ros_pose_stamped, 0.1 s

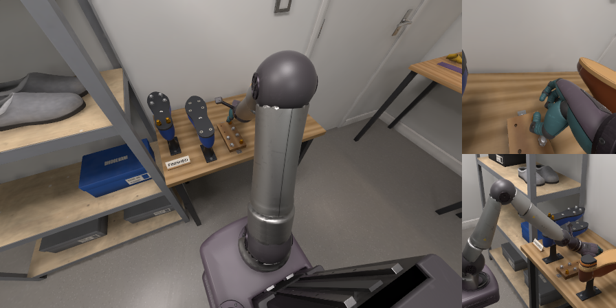R 625 -141 68, 40 21 -89, 76 -62 19, 14, tips 17 26 107, 17 68 108, 6 43 75, -10 40 66, -21 39 60. Base. Camera 10 123 626, 56 -25 -79, -40 -91 0
pose: {position: {x: 0.6252, y: -0.1406, z: 0.0675}, orientation: {x: -0.869, y: -0.436, z: -0.233, w: 0.007}}
gripper: {position: 0.0144}
thumb: {thumb_x: 0.0170, thumb_y: 0.0261, thumb_z: 0.1069}
index: {index_x: 0.0172, index_y: 0.0677, index_z: 0.1080}
middle: {middle_x: 0.0063, middle_y: 0.0433, middle_z: 0.0746}
ring: {ring_x: -0.0097, ring_y: 0.0400, ring_z: 0.0663}
little: {little_x: -0.0214, little_y: 0.0391, little_z: 0.0599}
base: {forward: 0.0000, left: 0.0000, turn_left: 0.000}

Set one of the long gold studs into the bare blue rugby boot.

pose: {position: {x: 0.6241, y: -0.1413, z: 0.0699}, orientation: {x: -0.846, y: -0.507, z: -0.165, w: -0.004}}
gripper: {position: 0.0140}
thumb: {thumb_x: 0.0170, thumb_y: 0.0267, thumb_z: 0.1062}
index: {index_x: 0.0172, index_y: 0.0678, index_z: 0.1080}
middle: {middle_x: 0.0063, middle_y: 0.0434, middle_z: 0.0748}
ring: {ring_x: -0.0097, ring_y: 0.0395, ring_z: 0.0658}
little: {little_x: -0.0210, little_y: 0.0392, little_z: 0.0602}
base: {forward: 0.0001, left: -0.0001, turn_left: 0.000}
